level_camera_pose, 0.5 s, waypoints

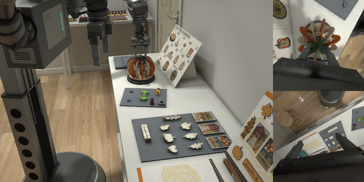R -126 341 877, 0 100 0, 15 0 99, 110. L 10 629 1590, 0 100 0, -99 0 -13, 51. Base. Camera 783, -1 48 88, 100 2 0
R469585469500600500515500599110 L502657648500600500401500487051 B500500500

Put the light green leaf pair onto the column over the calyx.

L502656647500600500401500487070
